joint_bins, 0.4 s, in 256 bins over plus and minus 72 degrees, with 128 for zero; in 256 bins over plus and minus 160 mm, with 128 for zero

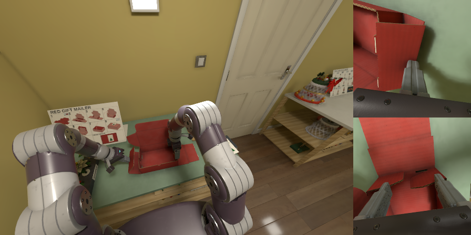R joints -12 22 23 98 0 38 -78, 433 -111 78, -2 0 -100, -100 1 2, 83. L joints 15 27 21 104 52 38 -59, 451 185 62, 15 -46 -87, 0 88 -47, 0. Torso joints 580. Base. Camera 21 -18 724, 73 -18 -66, -23 -97 0

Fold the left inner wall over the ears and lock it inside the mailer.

128 128 128 128 128 128 128 227 128 127 128 128 129 129 128 0 128 128 128 128
